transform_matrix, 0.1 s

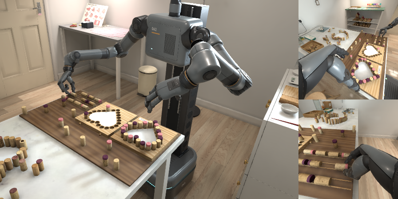R 492 -396 31, -8 56 -82, 99 -3 -12, 6, tips 16 29 123, 25 61 125, 6 44 72, -13 41 64. L 512 328 282, -36 -36 -86, -82 57 10, 96, tips 17 13 122, 29 -106 123, 6 -107 125, -18 -107 121. Base. Camera 1107 771 675, -67 -58 -47, -68 74 6
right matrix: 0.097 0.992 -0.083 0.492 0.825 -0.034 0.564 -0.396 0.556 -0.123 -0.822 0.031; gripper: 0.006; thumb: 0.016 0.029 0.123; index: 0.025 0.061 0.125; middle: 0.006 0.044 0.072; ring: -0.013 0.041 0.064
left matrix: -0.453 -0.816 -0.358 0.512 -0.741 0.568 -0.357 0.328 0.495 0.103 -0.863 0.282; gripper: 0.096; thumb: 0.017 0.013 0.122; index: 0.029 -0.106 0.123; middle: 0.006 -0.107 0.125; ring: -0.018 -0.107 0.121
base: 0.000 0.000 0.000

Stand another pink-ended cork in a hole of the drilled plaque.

right matrix: 0.067 0.995 -0.068 0.496 0.856 -0.022 0.516 -0.383 0.513 -0.093 -0.854 0.061; gripper: 0.000; thumb: 0.018 0.040 0.120; index: 0.024 0.051 0.122; middle: 0.006 0.044 0.069; ring: -0.013 0.041 0.061
left matrix: -0.454 -0.817 -0.357 0.512 -0.741 0.568 -0.357 0.328 0.495 0.103 -0.863 0.282
